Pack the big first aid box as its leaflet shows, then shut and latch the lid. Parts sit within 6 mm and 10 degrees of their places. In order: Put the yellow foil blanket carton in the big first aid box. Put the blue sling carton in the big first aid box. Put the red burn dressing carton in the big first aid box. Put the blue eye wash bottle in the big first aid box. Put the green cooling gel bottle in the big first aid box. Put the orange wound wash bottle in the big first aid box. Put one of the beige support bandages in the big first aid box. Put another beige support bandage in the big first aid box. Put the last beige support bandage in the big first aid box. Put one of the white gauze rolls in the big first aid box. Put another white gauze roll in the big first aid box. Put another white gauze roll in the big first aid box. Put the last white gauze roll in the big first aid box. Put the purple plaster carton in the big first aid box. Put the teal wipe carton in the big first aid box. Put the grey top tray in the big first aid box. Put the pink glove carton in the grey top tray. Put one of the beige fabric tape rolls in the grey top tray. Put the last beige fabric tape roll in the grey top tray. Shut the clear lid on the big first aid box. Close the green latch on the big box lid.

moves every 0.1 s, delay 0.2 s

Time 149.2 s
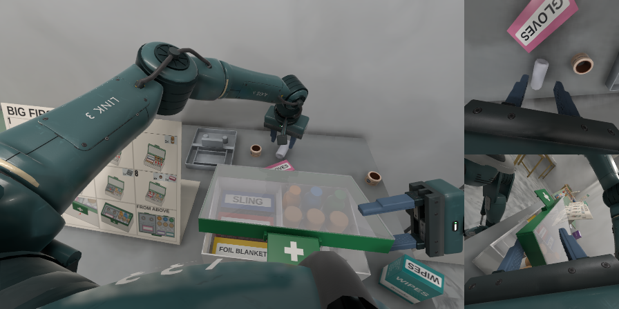C547 R554589289404529497473416546062e626568219 L540624376512597521412500547047e474543328 E521547

L503522496
L501521499
L500519500
L500517500
L501511500
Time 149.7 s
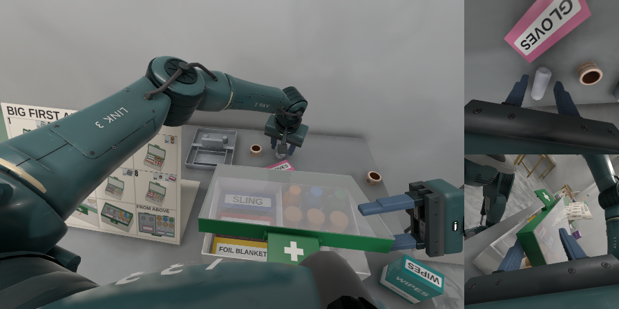C547 R554589289404529496473416546062e626568219 L541631375511597521412500547047e477548326 E521547

hold
hold
hold
L499500500500500500495
hold
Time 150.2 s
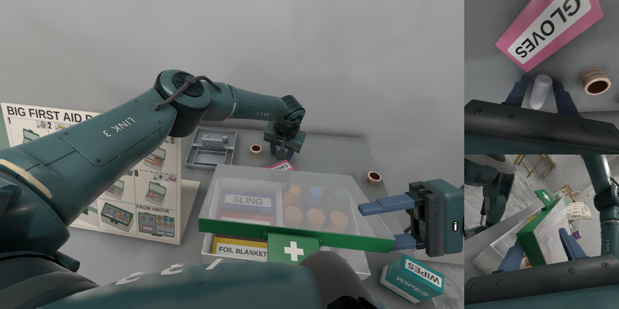C547 R554589289404529496473416546062e626568219 L541636375511597522412500547047e478552325 E521547

L500500500500500500495
hold
L500500500500500500495
L500500500
L500500500500500500495
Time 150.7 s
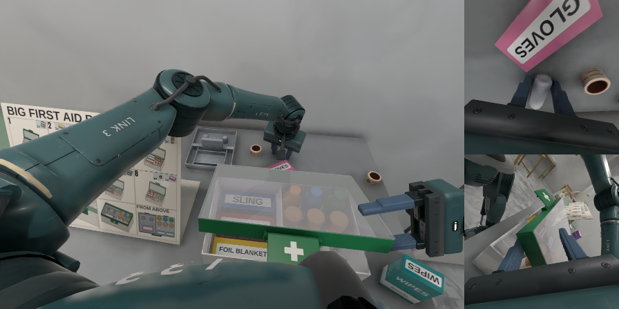C547 R554589289404529496473416546062e626568219 L541636375511597522412500547033e478551325 E521547

hold
L500500500500500500495
hold
hold
L500500500500500500495
